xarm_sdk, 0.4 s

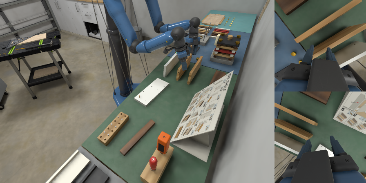R 580 -146 1002, 21 20 -96, 58 -81 -4, 66. L 554 115 945, 16 -17 -97, -67 -75 2, 44. Base. Camera 813 -951 1557, -44 56 -70, 82 57 -7
right.set_servo_cartesian([579.6, -146.0, 1002.5, -177.3, -16.9, 34.9])
right.set_gripper_position(597)
left.set_servo_cartesian([553.8, 114.5, 944.8, 178.7, -13.2, -41.4])
left.set_gripper_position(397)
base.move(0.0, 0.0, 0.0)

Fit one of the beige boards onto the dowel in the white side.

right.set_servo_cartesian([644.6, -185.1, 1030.4, -182.1, -8.5, 63.3])
left.set_servo_cartesian([599.2, 70.4, 941.8, 179.3, -5.2, -71.7])
base.move(0.1, 0.1, 0.0)
